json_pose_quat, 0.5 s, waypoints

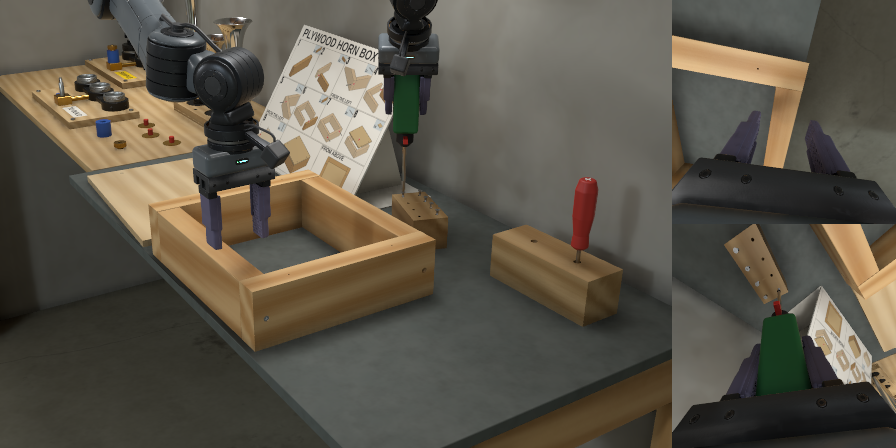R 429 160 219, 24 24 -94, -72 70 0, 46. L 10 64 141, 0 0 -100, -99 16 0, 58. Base. Camera -596 -820 612, 61 69 -40, 75 -66 0
{"right": {"position": [0.429, 0.160, 0.219], "rotation": [0.158, -0.385, 0.907, 0.067], "gripper": 0.046}, "left": {"position": [0.010, 0.064, 0.141], "rotation": [0.001, -0.649, 0.761, -0.002], "gripper": 0.058}, "base": [0.000, 0.000, 0.000]}

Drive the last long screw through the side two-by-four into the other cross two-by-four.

{"right": {"position": [0.428, 0.160, 0.229], "rotation": [0.157, -0.385, 0.907, 0.066], "gripper": 0.036}}
